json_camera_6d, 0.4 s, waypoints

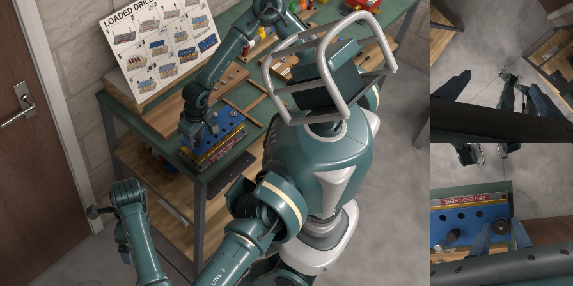R -61 -5 1483, -4 62 78, -59 62 -52, 38. L -199 237 1198, -4 61 79, 19 -77 61, 110. Base. Camera 1286, 4 -61 -79
{"right": {"position": [-0.061, -0.005, 1.483], "rotation": [0.806, 0.485, -0.339, -0.590, 0.618, -0.520], "gripper": 0.038}, "left": {"position": [-0.199, 0.237, 1.198], "rotation": [-0.981, -0.176, 0.082, 0.189, -0.772, 0.606], "gripper": 0.110}, "base": [0.000, 0.000, 0.000]}

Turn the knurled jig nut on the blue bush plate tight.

{"right": {"position": [-0.062, -0.005, 1.484], "rotation": [0.965, -0.179, 0.192, 0.258, 0.768, -0.586], "gripper": 0.038}, "left": {"position": [-0.199, 0.237, 1.198], "rotation": [-0.981, -0.176, 0.082, 0.189, -0.772, 0.606], "gripper": 0.110}, "base": [0.000, 0.000, 0.000]}
